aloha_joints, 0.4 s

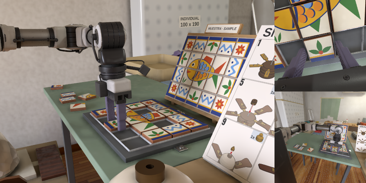R joints -1 87 88 109 -87 -93 -98, 524 -381 29, 0 -1 -100, -17 -98 1, 60. Torso joints 616. Base. Camera 181 -928 285, 59 77 -26, 79 -62 -4
[-0.024, 1.511, 1.540, 1.904, -1.525, -1.614, -1.704, 0.55, 0.616, 0.000, 0.000, 0.000]

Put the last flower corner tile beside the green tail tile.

[-0.037, 1.529, 1.504, 1.919, -1.555, -1.642, -1.701, 0.55, 0.616, 0.000, 0.000, 0.000]
